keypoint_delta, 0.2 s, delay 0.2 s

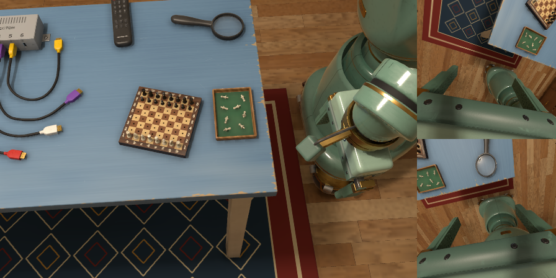R 134 580 734, 0 100 0, -6 0 100, 110. L 181 591 281, -8 98 16, -17 -17 97, 110. Camera 1600, -2 88 47, 100 2 0

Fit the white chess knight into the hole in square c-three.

R500500500 L437587514524493513498505513
